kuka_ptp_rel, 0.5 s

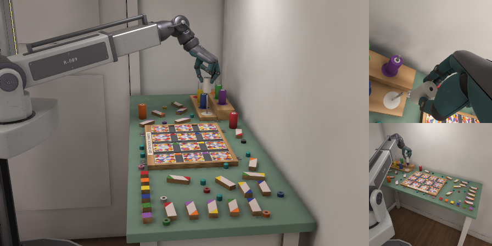R joints -40 100 155 -25 -73 42, 636 419 165, 0 -1 -100, 100 0 0, 24, tips 15 27 122, 24 66 123, 6 66 123, -8 28 64, -17 31 57. Torso joints 550. Base. Camera 814 -1173 557, -16 93 -34, 99 17 0

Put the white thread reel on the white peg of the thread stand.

PTP_REL {A1 -1.59, A2 -0.70, A3 10.7, A4 -0.74, A5 0.03, A6 1.88}
GRIP(10.2)
SET_thumb({thumb_x -0.2, thumb_y -7.2, thumb_z 2.4})
SET_index({index_x 0.2, index_y 4.9, index_z 0.6})
SET_middle({middle_x 0.1, middle_y 4.6, middle_z 0.6})
SET_ring({ring_x 0.5, ring_y 1.2, ring_z 2.8})
SET_little({little_x 0.3, little_y 0.4, little_z 3.3})
